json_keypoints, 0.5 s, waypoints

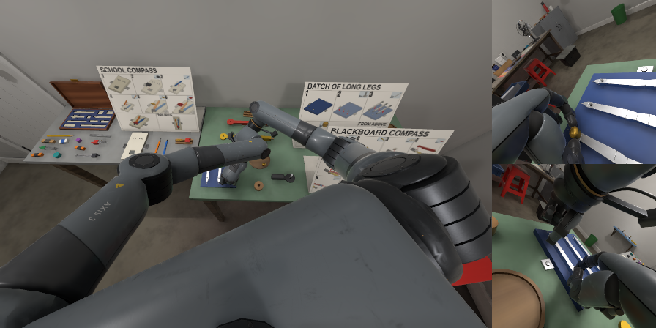R 516 -180 20, -2 15 -99, -12 98 15, 0, tips 35 77 94, 30 110 121, 6 40 65, -13 37 60. L 400 -83 21, 0 0 -100, 50 -87 0, 8, tips 17 -29 107, 25 -62 109, 6 -45 63, -14 -43 57. Base. Head -24 61. Camera 109 -26 696, 44 -19 -88, -40 -92 0
{"right": {"points": [517.9, -197.9, 139.0, 516.9, -190.0, 18.9, 514.4, -170.4, 21.9], "thumb": [35.4, 77.2, 94.5], "index": [29.5, 110.1, 120.6], "middle": [5.6, 40.1, 64.8], "ring": [-13.0, 37.3, 59.6]}, "left": {"points": [400.6, -82.7, 141.1, 407.3, -94.8, 21.0, 393.4, -70.8, 21.1], "thumb": [16.9, -29.2, 107.0], "index": [25.3, -62.1, 109.1], "middle": [5.6, -44.7, 63.1], "ring": [-13.5, -42.5, 56.8]}, "base": [0.0, 0.0, 0.000], "head": [-0.413, 1.073]}

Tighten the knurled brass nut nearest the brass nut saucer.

{"right": {"points": [517.7, -197.4, 136.6, 516.8, -190.8, 16.4, 514.4, -170.9, 19.2], "thumb": [35.3, 77.1, 94.5], "index": [29.5, 106.7, 121.5], "middle": [5.6, 40.2, 64.7], "ring": [-12.8, 37.4, 59.5]}, "left": {"points": [402.5, -85.4, 143.9, 414.7, -93.0, 23.9, 390.3, -77.9, 23.9], "thumb": [16.9, -28.5, 107.1], "index": [25.2, -64.1, 109.1], "middle": [5.6, -44.5, 73.3], "ring": [-13.3, -40.1, 66.3]}}
